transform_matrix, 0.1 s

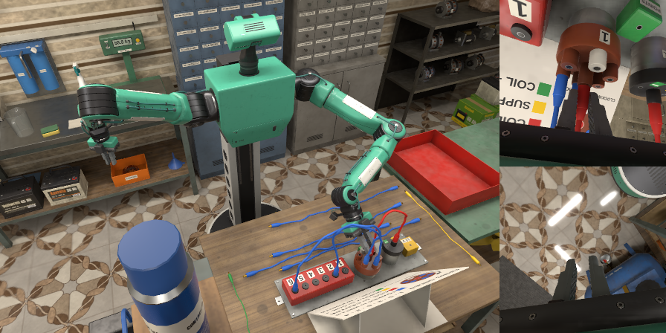R -39 -618 239, 1 0 -100, 50 87 1, 17. L 703 188 134, 69 18 -70, -25 97 0, 15. Base. Camera 1209 -430 1128, -72 26 -65, 36 93 -3
right matrix: -0.866 0.501 0.007 -0.039 0.501 0.866 0.003 -0.618 -0.004 0.006 -1.000 0.239; gripper: 0.017
left matrix: -0.677 -0.249 0.692 0.703 -0.174 0.968 0.178 0.188 -0.715 0.000 -0.699 0.134; gripper: 0.015
base: 0.000 0.000 0.000

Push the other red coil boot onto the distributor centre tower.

right matrix: -0.866 0.501 0.006 -0.038 0.501 0.866 0.003 -0.618 -0.003 0.005 -1.000 0.239
left matrix: -0.687 -0.248 0.683 0.704 -0.176 0.969 0.174 0.189 -0.705 -0.001 -0.709 0.124; gripper: 0.000
